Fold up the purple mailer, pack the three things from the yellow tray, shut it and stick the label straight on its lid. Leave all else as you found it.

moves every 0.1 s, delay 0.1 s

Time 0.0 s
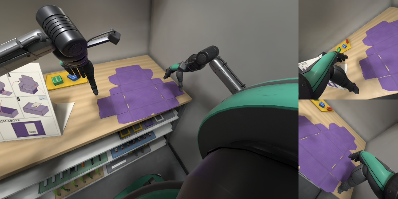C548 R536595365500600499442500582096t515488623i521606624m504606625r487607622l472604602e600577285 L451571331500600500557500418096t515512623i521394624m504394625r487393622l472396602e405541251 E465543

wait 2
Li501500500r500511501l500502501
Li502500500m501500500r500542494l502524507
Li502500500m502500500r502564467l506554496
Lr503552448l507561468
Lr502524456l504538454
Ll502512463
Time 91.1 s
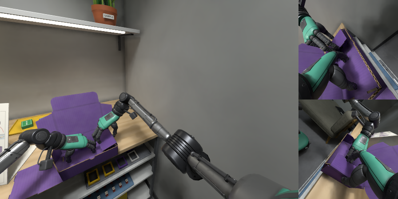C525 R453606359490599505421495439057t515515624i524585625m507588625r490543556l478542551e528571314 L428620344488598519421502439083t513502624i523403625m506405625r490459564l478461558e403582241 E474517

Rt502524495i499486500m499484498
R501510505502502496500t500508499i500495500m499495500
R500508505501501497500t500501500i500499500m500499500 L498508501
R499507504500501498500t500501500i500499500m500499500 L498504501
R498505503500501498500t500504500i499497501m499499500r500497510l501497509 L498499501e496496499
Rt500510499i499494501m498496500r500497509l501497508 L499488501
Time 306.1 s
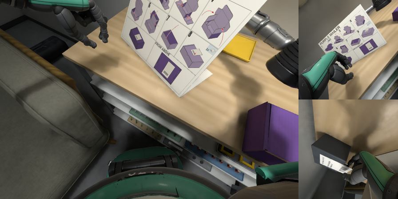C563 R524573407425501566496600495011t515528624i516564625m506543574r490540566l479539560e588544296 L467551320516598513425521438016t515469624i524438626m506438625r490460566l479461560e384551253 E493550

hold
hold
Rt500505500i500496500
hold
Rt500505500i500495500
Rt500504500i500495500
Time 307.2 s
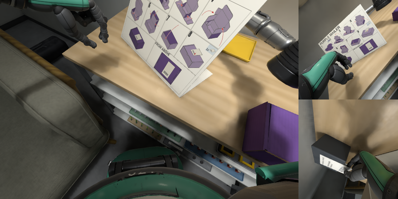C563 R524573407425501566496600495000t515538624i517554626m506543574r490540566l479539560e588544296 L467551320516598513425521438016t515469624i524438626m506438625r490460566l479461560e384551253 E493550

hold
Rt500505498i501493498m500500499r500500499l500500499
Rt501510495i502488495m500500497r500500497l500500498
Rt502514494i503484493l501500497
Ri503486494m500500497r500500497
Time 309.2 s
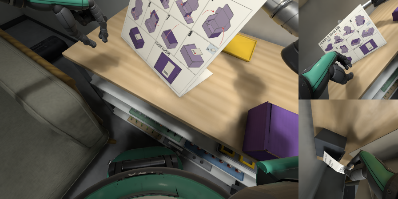C563 R524558404425504566489598481000t515541624i517551625m506545563r490542556l478541551e589537297 L467551320516598513425521438016t515469624i524438626m506438625r490460566l479461560e384551253 E493550

R501490498499500501500
hold
hold
hold
B499500497
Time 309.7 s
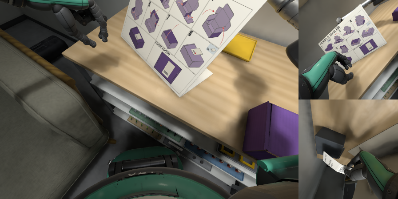C563 R524554403425504566488597480000t515541624i517551625m506545563r490543556l478541551e590535296 L467551320516598513425521438016t515469624i524438626m506438625r490460566l479461560e384551253 E493550

B496500490
B493500480
B490500469
B487500459
B483501450
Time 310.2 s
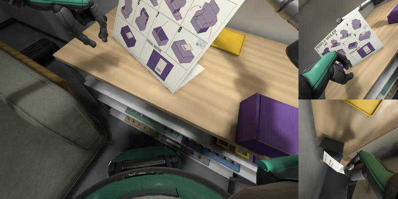C563 R524554403425504566488597480000t515541624i517551625m506545563r490543556l478541551e588535298 L467551320516598513425521438016t515469624i524438626m506438625r490460566l479461560e383551252 E493550

B480501442
B478501434
B477502429
B476502425
B475502422
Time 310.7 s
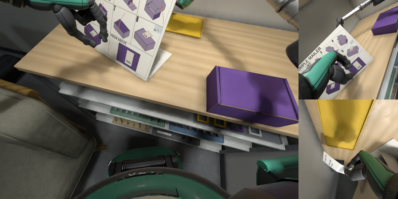C563 R524554403425504566487597480000t515541624i517551625m506545563r490543556l478541551e587535300 L467551320516598513425521438016t515469624i524438626m506438625r490460566l479461560e382551251 E493550

B474502421
B474502422
B475502423
B476502426
B477502432
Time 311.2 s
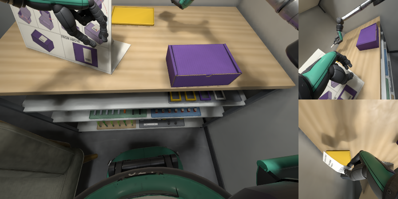C563 R524554403425504566487597480000t515541624i517551625m506545563r490543556l478541551e587535300 L467551320516598513425521438016t515469624i524438626m506438625r490460566l479461560e382551251 E493550

B480501439
B482501446
B485501454
B488500463
B492500473
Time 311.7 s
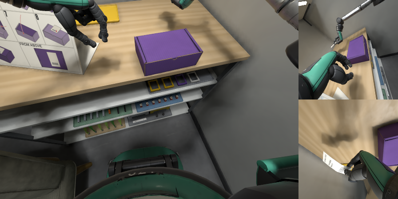C563 R524554403425504566487597480000t515541624i517551625m506545563r490543556l478541551e588536298 L467551320516598513425521438016t515469624i524438626m506438625r490460566l479461560e383551252 E493550

B495500484
hold
hold
R501497479500491500500 L515499522498503502500 B500500500
R503493458500482500500 L532499544496505505500
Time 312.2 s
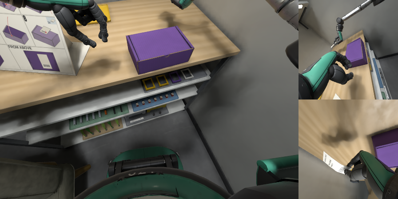C563 R524554402424504565488597479000t515541624i517551625m506545563r490543556l478541551e590535296 L467551321516598513424520438016t515469624i524438626m506438625r490460566l479461560e384551253 E493550

R506493452500479500500 L540498550496506507500
R504494453500479500500 L538499547496506507500
R501495454500478500500 L533502544497506506500
R500497455500478499500e513499489 L530505542498506505500
R500499457500479499500e512499490 L529508540498505505500
